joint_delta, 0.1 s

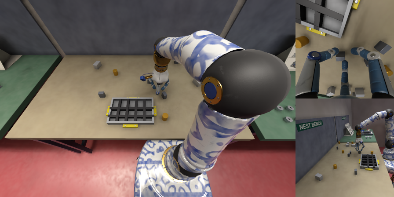R joints -19 5 -5 112 1 65 24, 413 90 932, -2 0 -100, 98 -17 -2, 37, tips 0 -26 146, 23 13 146, -23 14 146. Torso joints 403. Base. Head 0 55. Camera 12 151 1416, 57 0 -82, 0 -100 0

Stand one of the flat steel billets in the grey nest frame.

R525486496520493489295499t500500500i500500500m500500500 E499500
